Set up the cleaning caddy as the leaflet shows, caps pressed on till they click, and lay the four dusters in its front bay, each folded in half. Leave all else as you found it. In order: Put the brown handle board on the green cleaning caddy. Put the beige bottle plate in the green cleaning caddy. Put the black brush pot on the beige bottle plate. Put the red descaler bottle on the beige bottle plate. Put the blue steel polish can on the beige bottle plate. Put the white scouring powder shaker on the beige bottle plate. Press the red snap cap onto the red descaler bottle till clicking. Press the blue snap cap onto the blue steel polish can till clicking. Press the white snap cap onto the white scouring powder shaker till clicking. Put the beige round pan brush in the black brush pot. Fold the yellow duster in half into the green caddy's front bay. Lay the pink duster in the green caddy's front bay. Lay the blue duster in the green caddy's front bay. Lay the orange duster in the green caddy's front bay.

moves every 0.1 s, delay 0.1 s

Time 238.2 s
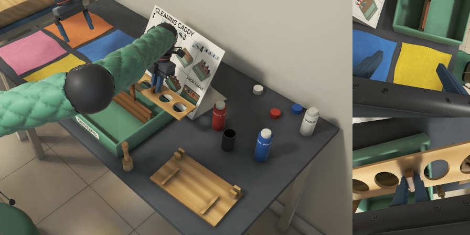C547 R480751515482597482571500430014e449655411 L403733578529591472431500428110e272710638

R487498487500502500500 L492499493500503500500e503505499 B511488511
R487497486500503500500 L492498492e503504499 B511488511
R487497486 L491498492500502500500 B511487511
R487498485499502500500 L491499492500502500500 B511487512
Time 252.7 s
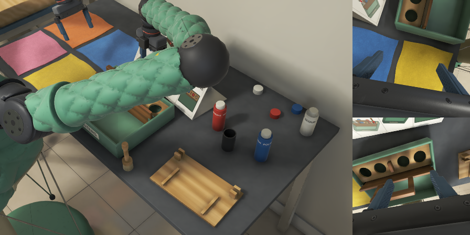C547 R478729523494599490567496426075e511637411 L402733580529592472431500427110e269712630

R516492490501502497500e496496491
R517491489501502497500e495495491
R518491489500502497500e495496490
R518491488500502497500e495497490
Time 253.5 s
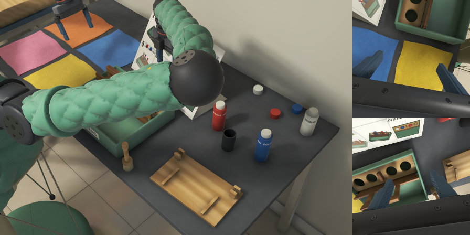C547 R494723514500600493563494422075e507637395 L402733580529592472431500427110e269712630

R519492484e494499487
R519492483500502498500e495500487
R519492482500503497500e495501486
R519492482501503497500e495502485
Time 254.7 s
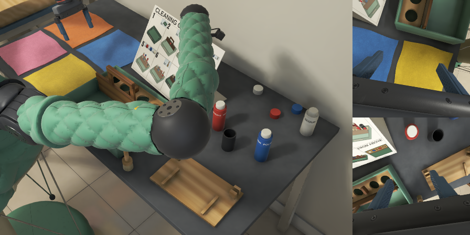C547 R518718492505600497554495416075e499646368 L402733580529592472431500427110e269712630

R515499481e499513488
R513501481501501500500e501519487
R513502482501501500500e502519488
R513502482501501500500e502518489
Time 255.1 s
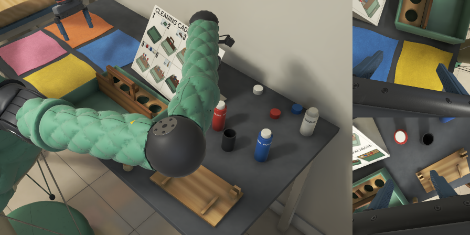C547 R523719485505600498553496415075e497650363 L402733580529592472431500427110e269713630

R512503483e502519489
R510503484501501500500e502520491
R510504485e504524491
R510505486e505524492
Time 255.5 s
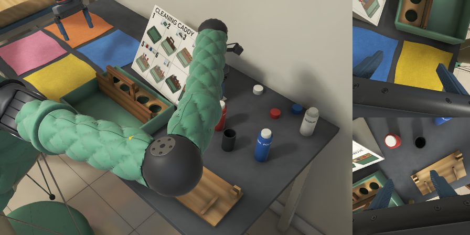C547 R529721478505600500552497415075e495656356 L402733580529592472431500427110e269712630

R509506487501500500500e505524494
R508506487501500501500e504524493
R508507488e506525496
R507507490500499501500e507524498
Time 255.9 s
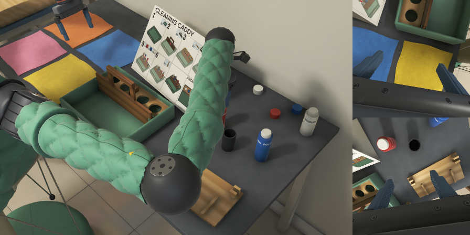C547 R533724473504600501552499415075e495666350 L402733580529592472431500427110e269712630

R507507491e507524498
R506507492500499501500e507524499
R506508493501498500500e506523499
R505508494501498500500e506524499
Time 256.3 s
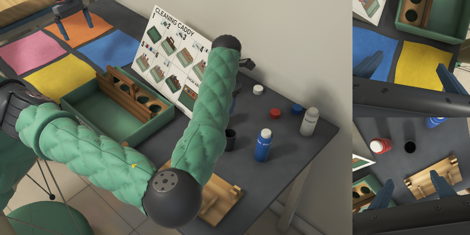C547 R536727470502600501553500415075e495672349 L402733580529592472431500427110e269712630

R505508495500498501500e507523500
R504508496500498501500e508522503
R504508498500498501500e508521503
R504507498500498500500e508521504
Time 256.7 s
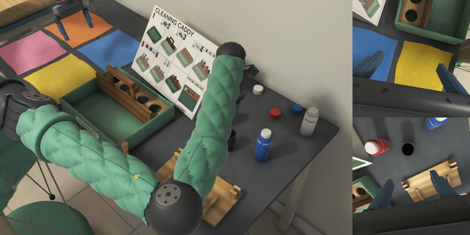C547 R539732468501600503556501417075e496680347 L402733580529592472431500427110e269713630

R504507499500498500500e508519505
R503506500500498500500e508516506
R502506500500498501500e508517506
R502506500500498501500e508516507
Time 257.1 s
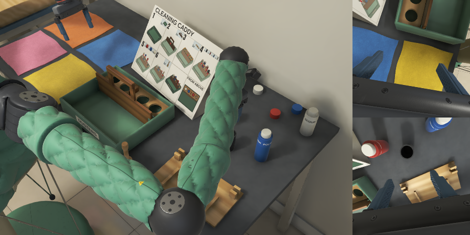C547 R541735468500600503558502419075e498688347 L402733580529592472431500427110e269712630

R502506501500497500500e508517507
R502505502500497500500e508514508
R502504503500497500500e508512508
R502505502e508512509
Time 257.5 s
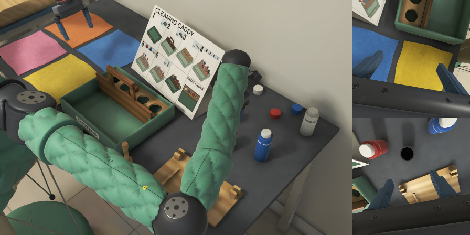C547 R542738469499600503562503421075e499693348 L402733580529592472431500427110e269713630

R502504502500498500500e508512509
R502504502499497500500e508512508
R501503503e508509509
R501503504500498500500e508510509
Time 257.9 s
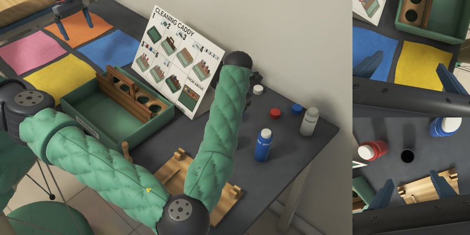C547 R544741470499600502564502423075e501697350 L402733580529592472431500427110e269712630

R501502504500498500500e508509510
R501501503500497499500e507507509
R500502503e507506509
R500501503499498500500e507506508
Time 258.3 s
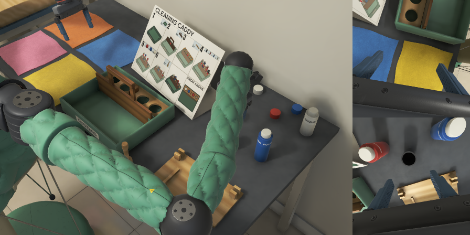C547 R544742471499600502567502425075e503700352 L402733580529592472431500427110e269712630

R501500503499498500500e508505510
R501500503e506504507
R500500503500498500500e506504507
R500500502e506504507
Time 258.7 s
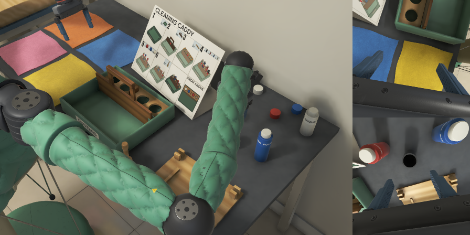C547 R545743473499600501569501427075e504702353 L402733580529592472431500427110e269712630

R500500502500498499500e506504507
R500499502e506503507
R499499502
R499499501499499500500
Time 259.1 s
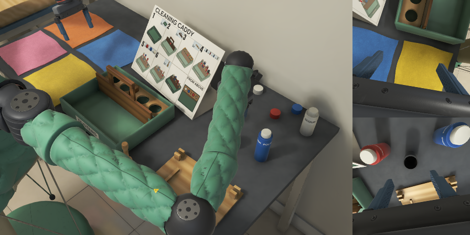C547 R546744474500600501570501428075e505703354 L402733580529592472431500427110e269712630

R499499501
R499499501
R499499501
hold
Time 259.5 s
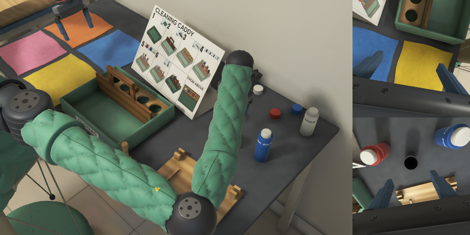C547 R546744474500600500570500429075e505703355 L402733580529592472431500427110e269712630

R499498500
hold
R499498500500499500500
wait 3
R499501500
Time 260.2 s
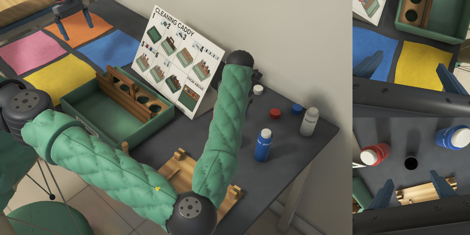C547 R546744474499600500571500430075e506703356 L402733580529592472431500427110e269712630

R499506500500500499497
R499514500
R499520499e502503503
R499527500e502504503 Le504503500
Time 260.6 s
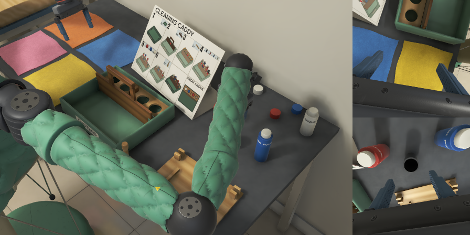C547 R546750475500600500571500430072e505703355 L402733580529592472431500427110e269713630

R499531500500500500496
R499531501
R498533499
R499528500
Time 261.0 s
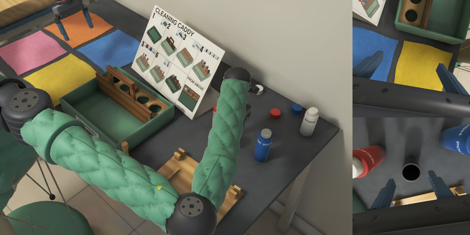C547 R546764475500600499571500430068e505704355 L402733580529592472431500427110e269713630

R500524500
R499517500
R499510499
R499503500501500499500
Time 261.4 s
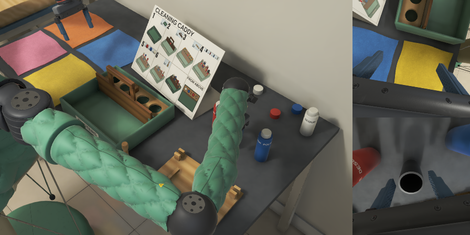C547 R546771475500600499571500430068e506704356 L402733580529592472431500427110e269713630

hold
hold
R498498499500500500460
R499498499500500500460
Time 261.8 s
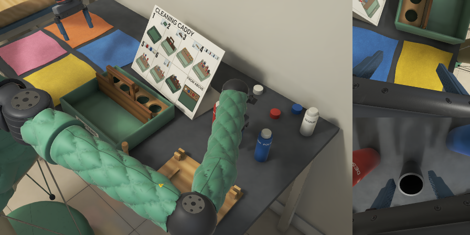C547 R547772475501600500571500430068e505704355 L402733580529592472431500427110e269713630

R499498499500500500460
R499498500500500500460
R498498500500500500490
R499498500500500500490
R499498500500500500490
hold
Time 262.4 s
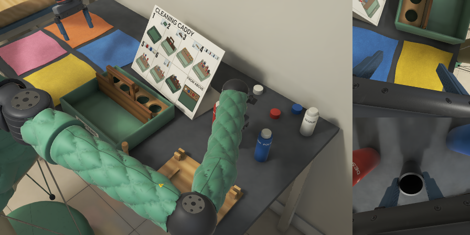C547 R547772475500600500571500430046e506704355 L402733580529592472431500427110e269713630

hold
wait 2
R498494499
R498489499
R499480500
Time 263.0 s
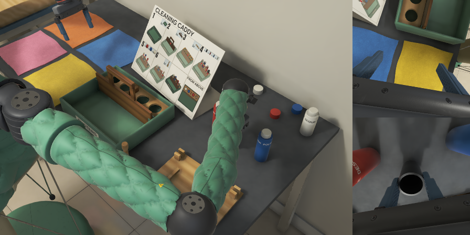C547 R546771475500600500571500430046e505704355 L402733580529592472431500427110e269713630

R499473500
R497464500
R494458502e504503505
R485459507
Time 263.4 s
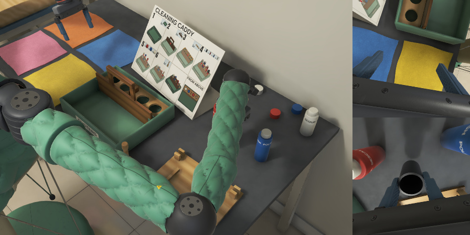C547 R546758475501600500571500430046e505704355 L402733580529592472431500427110e269713630

R474466514
R465478519
R459489522
R457496522
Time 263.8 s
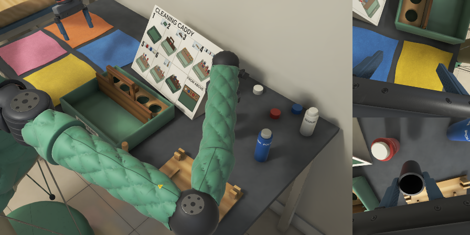C547 R533748482501600500571499430046e508704359 L402733580529592472431500427110e269713630

R457498522
R457498522
R457498522
R457498523
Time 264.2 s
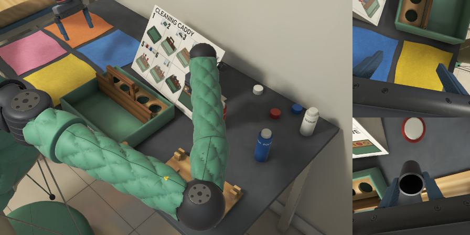C547 R516748492501600500571499430046e512703366 L402733580529592472431500427110e269713630

R457498523
R456498523
R456498522
R457498522e516497536
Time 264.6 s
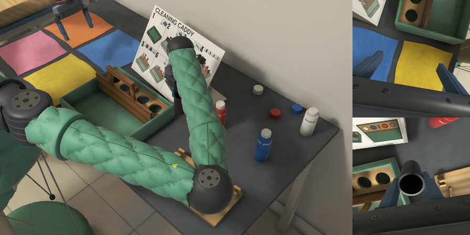C547 R499748501501600500571499430046e518703377 L402733580529592472431500427110e269713630

R457498522e517496540 Le502500501
R457499522e516496542
R461502520
R472510515
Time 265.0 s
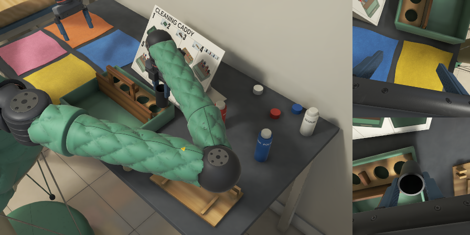C547 R482749510501600500571499430046e524702392 L402733580529592472431500427110e269713630

R485518507
R494518502
R498511499
hold
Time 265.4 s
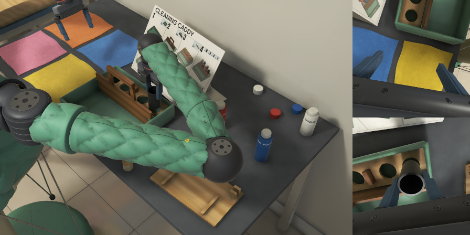C547 R479756512500600500571500430046e525703395 L402733580529592472431500427110e269712630

hold
hold
hold
R499500500
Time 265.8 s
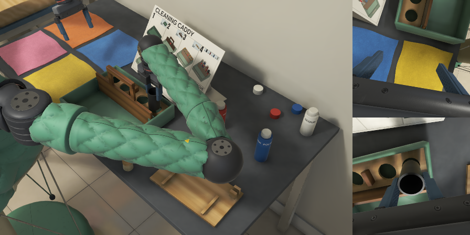C547 R478756512500600500571500430046e525703395 L402733580529592472431500427110e269713630

R500502500
R500503500
R499504500
R499505500
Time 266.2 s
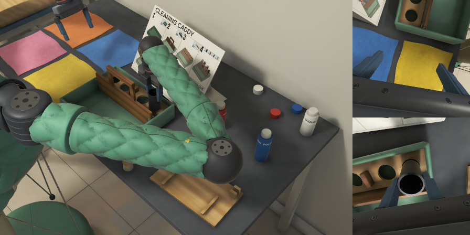C547 R479757512500600500571500430046e525703395 L402733580529592472431500427110e269713630

R499505500
R499505500
R498505500
R498503500
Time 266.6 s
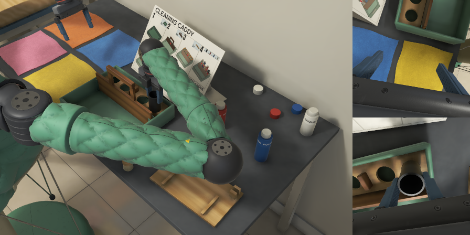C547 R479761513500600500571500430046e525704396 L402733580529592472431500427110e269713630

R499501500
R499500499
hold
hold
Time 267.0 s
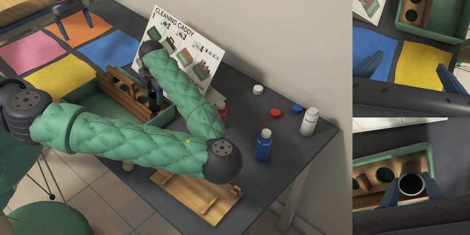C547 R479761512500600500571500430046e525704395 L402733580529592472431500427110e269713630

R499498500
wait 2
R499500500
R499502499
R499505499
R498507499
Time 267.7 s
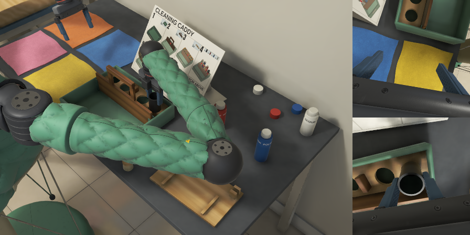C547 R479762512500600500571500430046e525705395 L402733580529592472431500427110e269713630

R498510500
R499512500
R499511500
R499510499
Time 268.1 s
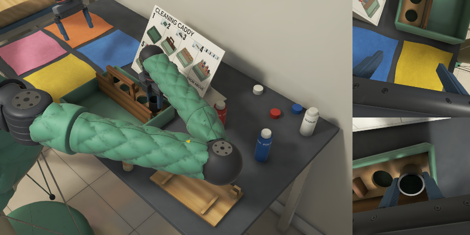C547 R479767513500600500571500430046e525706396 L402733580529592472431500427110e269713630

R498506499
R499503500
R499503500
hold
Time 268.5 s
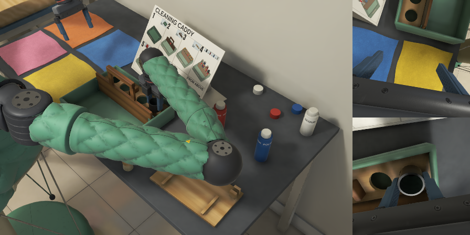C547 R479769512501600500571500430046e525706396 L402733580529592472431500427110e269712630

hold
R499501500
R499499500500501500510
hold
hold
